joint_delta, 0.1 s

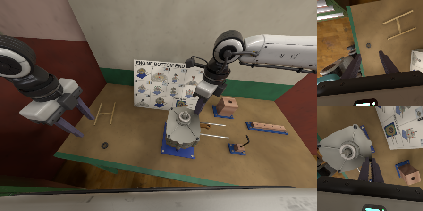R joints 103 44 -101 112 -82 86 -161, 417 -180 180, 0 -1 -100, 73 -68 0, 8. L joints 113 67 -107 129 100 -88 -40, 345 271 196, 0 0 -100, 98 -17 0, 62. Torso joints 386. Base. Camera 145 -2 550, 63 -1 -77, -2 -100 0

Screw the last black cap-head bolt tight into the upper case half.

R506498489495503491754492 L499499500498500500499500 B500500500
